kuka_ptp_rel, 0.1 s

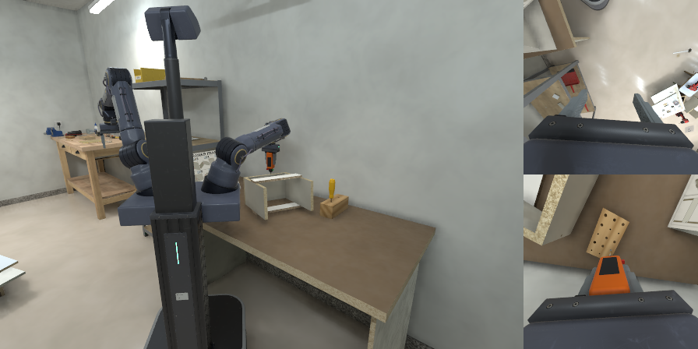R joints 43 63 59 54 -70 85 35, 590 -434 197, -1 0 -100, 54 84 0, 42. L joints -18 19 -57 87 0 62 -8, 433 464 357, 11 8 -99, -46 89 2, 84. Torso joints 584. Base. Camera -1094 -247 597, 96 -7 -27, -8 -100 -1

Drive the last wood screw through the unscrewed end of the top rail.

R: PTP_REL {A1 0.19, A2 0.42, A3 0.30, A4 0.06, A5 -0.50, A6 -0.13, A7 0.10}
R: GRIP(31.8)
